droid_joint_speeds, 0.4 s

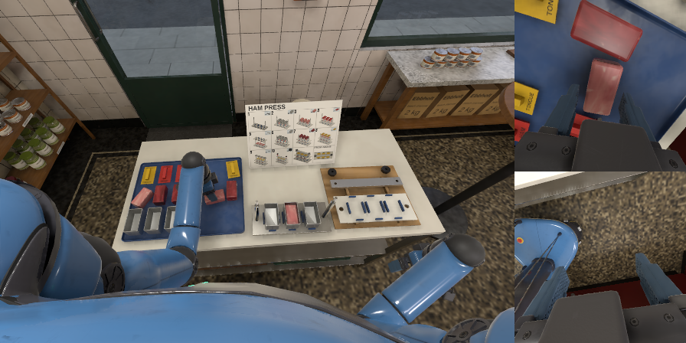R joints 44 -3 113 0 -110 -58, 317 -444 982, 0 0 -100, 23 -97 0, 94. L joints 12 7 91 6 -97 -73, 484 280 928, 5 -9 -99, -88 -47 0, 57. Torso joints 831. Base. Camera 99 13 1744, 54 10 -84, 19 -98 0

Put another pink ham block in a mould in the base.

[0.00, 0.00, 0.00, 0.00, 0.00, 0.00, 0.00, -0.01, -0.01, -0.07, 0.00, 0.08, -0.06, 0.39, 0.000, 0.000, 0.000, 0.000]
